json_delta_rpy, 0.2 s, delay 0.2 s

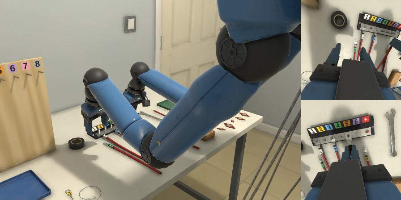R 659 -147 71, 32 -6 -95, -17 -99 0, 9. L 646 55 107, 30 -22 -93, -17 -97 17, 60. Camera -50 678 584, 54 -75 -38, -81 -59 0

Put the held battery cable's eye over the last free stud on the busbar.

{"right": {"position": {"x": -0.4, "y": 0.1, "z": -5.6}, "rotation": {"roll": -0.1, "pitch": -0.5, "yaw": -0.1}, "grip": 0.00}, "left": {"position": {"x": 0.2, "y": 0.5, "z": -0.1}}}
